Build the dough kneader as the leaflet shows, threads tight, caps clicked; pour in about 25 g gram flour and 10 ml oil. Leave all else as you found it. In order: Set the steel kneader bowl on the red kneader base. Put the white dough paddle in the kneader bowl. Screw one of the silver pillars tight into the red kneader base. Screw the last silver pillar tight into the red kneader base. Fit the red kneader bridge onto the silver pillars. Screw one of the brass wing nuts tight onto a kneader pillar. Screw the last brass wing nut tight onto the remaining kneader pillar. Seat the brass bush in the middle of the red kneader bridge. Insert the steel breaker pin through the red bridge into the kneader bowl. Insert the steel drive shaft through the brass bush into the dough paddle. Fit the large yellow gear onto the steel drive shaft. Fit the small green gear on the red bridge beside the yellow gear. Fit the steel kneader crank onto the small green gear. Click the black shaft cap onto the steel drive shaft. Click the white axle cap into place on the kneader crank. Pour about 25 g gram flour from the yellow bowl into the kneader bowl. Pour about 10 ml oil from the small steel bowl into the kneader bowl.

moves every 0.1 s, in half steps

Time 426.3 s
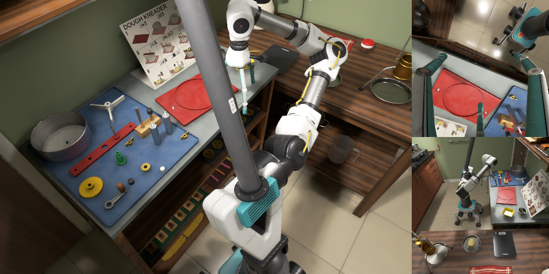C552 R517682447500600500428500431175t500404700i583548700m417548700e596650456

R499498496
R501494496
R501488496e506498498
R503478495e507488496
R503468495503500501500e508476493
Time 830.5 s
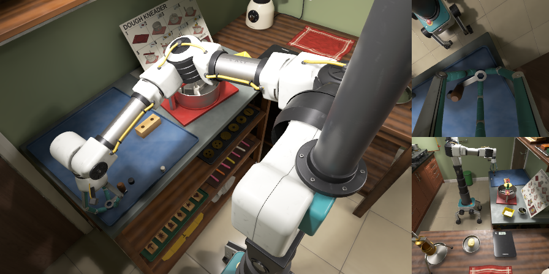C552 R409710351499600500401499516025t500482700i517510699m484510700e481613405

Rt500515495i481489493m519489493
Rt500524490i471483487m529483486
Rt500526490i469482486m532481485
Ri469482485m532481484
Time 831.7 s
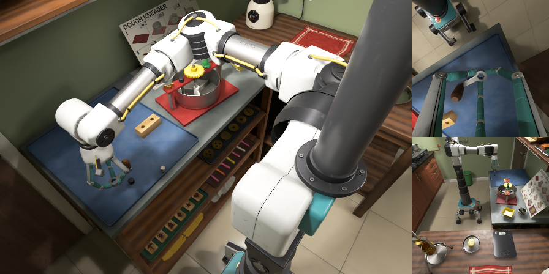C552 R416692365498600500401499516021t500484698i515509698m485509699e489603417

R557416602
R560424605502502499500
R561434609
R563444614e599464561
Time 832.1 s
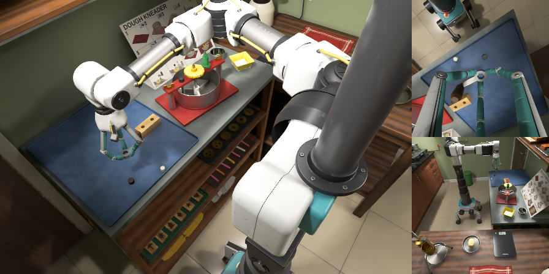C552 R426680383498600500401498517021t500484698i515509698m485509699e504595429

R566454617500502500500
R567460619
R567466619
R567468619502502499500
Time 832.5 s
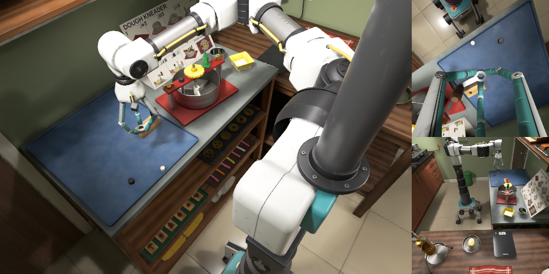C552 R437674404497600499402497518021t500485698i515509698m485509699e522591438

R567468619
R567468619
R567466619t500524491m533480483e596484520
R568466621502502499500e595486516
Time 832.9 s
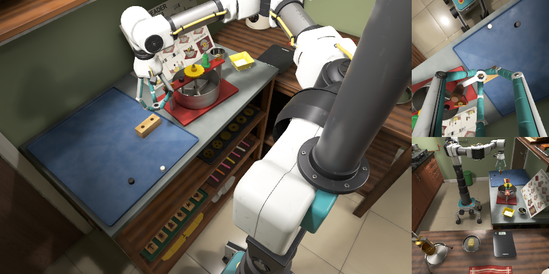C552 R447669422497600500402497518021t500484698i515509698m485509699e538590443

R568468621e590488512
R568466621503502501500e587496508
R567468619e577498505
R567468619e574496502
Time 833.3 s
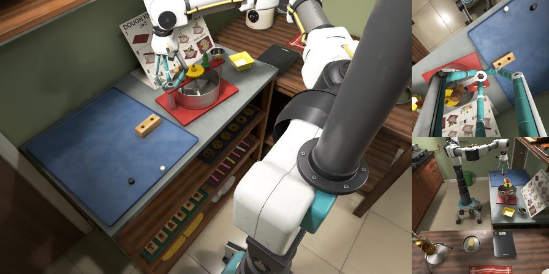C552 R458664443496600500402496519021t500484698i515509698m485509699e553589445

R568468621500502500500
R568466621
R568466621
R567466619502502499500
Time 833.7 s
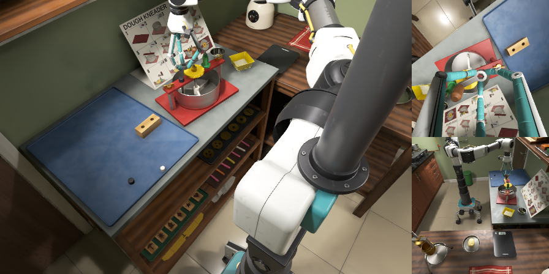C552 R470660463496600500402496520021t500484698i515509698m485509699e563588444

R567466619503502501500e532494496
R567468619
R565470614503502501500
R558472603
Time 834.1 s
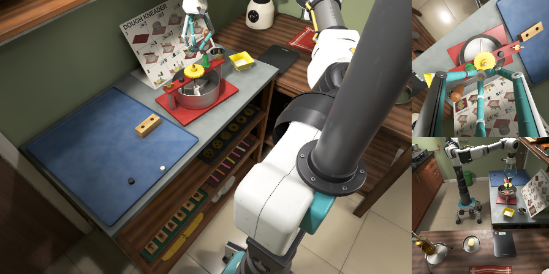C552 R482654486495600500402495521021t500484698i515509698m485509699e568587444

R546484578502502499500
R530504549
R515516522
R504516507
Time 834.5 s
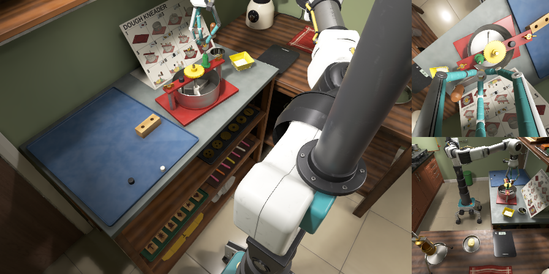C552 R487655495495600500403495522021t500484698i515509698m485509699e568588444

R502510499
hold
R501502496t500523491i468481484
hold
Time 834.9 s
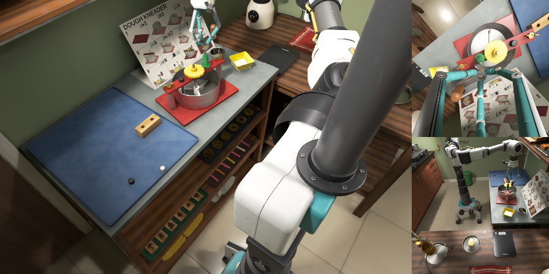C552 R487656495495600500403495522021t500484698i515509698m485509699e568589444

hold
hold
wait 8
R501500489e501492502
R503504482501498497500
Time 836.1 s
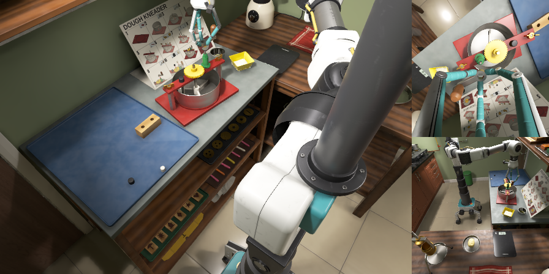C552 R487657495495600500403495522021t500484698i515509698m485509699e568589444

R506514471501496496500
R507524462501496491500
R508524464501496491500
R506516471
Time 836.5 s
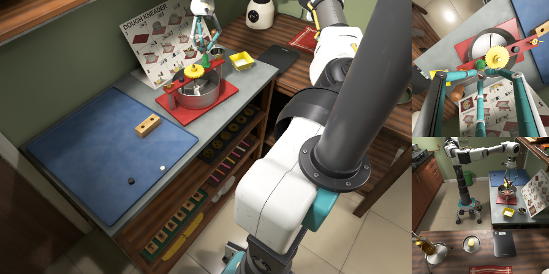C552 R488660491499600501402499520021t500484698i514509698m485509699e569589444

R504510480t499522492i470480485m534481483
R501508491
R501504496
R499504498
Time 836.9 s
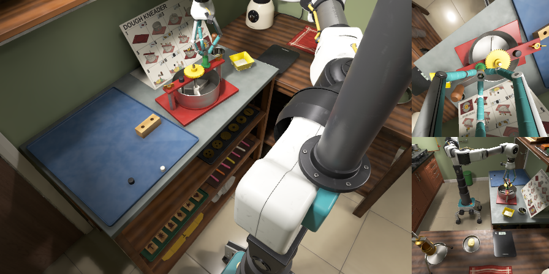C552 R489662489500600501402500519021t500484698i515508698m485509699e570589444

R501504496
R501506496
R501504496
hold
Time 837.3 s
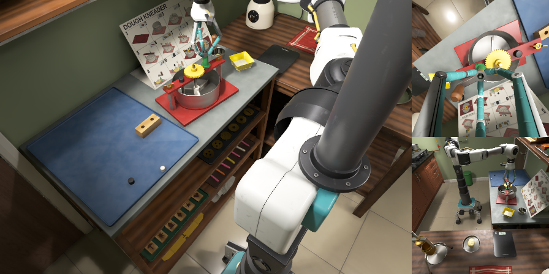C552 R489664489500600501402500519021t500484698i515508698m485509699e570590444

hold
Ri468482485m533480483
hold
hold
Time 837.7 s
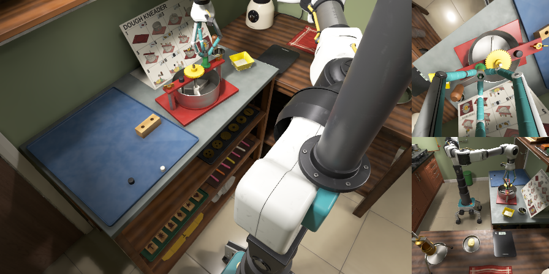C552 R489664489500600501402500519021t500484698i515508698m485508699e570590444

hold
R501500497499500498500
R501506497
R501510497499498498500
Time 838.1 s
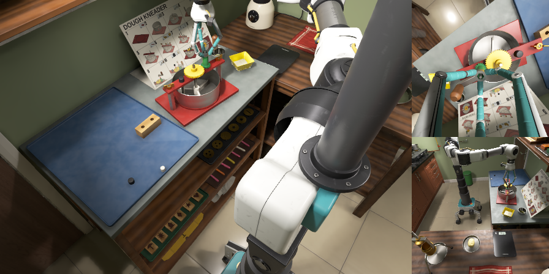C552 R489664489501600501402501519021t500484698i515509698m485508699e570590444

R501512497
hold
hold
R499498496
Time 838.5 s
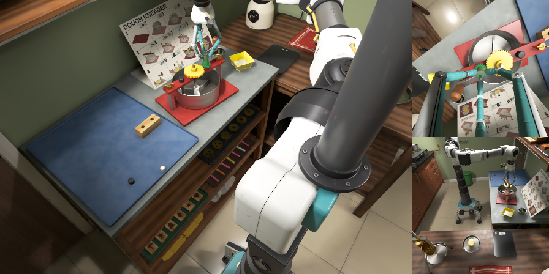C552 R489666489501600500402501519021t500484698i515509698m485508699e570591444

hold
hold
Rt500512497i484490494m518490493
Rt500501500i500500501m500500501
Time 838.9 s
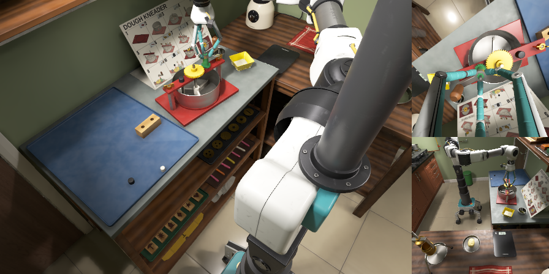C552 R489666489501600501402501519021t500483698i515508698m485508699e569591444

Rt500499500i501501500m499501500
Ri501501500m499501500
Rt500499499i501501499m499501499
Rt500498500i502501500m498501500
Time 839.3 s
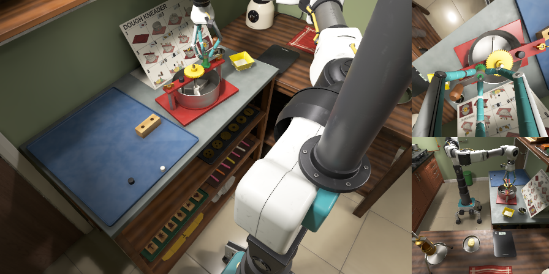C552 R489666489501600500402501519026t500481698i517510698m482510699e569591444

Rt500492500i506503500m494504500
Rt500493501i505503501
Rt500495501i504502501
hold
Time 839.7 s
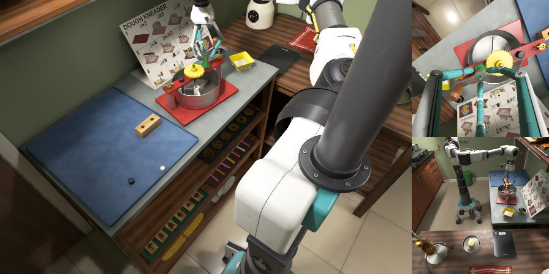C552 R489666489501600500402501519040t500473699i522513699m477514699e569591444

R501488497
R501474497
R501452496
R500432492
